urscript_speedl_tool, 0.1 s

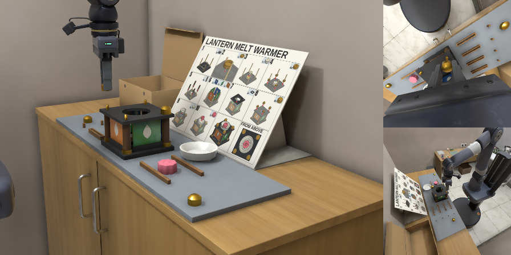R -210 241 1177, 0 100 0, -31 0 95, 26. Base. Camera 414, 0 29 96, 100 -1 0

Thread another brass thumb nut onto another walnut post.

speedl(in_tool([-0.001, -0.001, 0.048, 0.00, 0.00, 0.00]), a=5)
rq_move(222)
set_base([0.000, 0.000, 0.00])
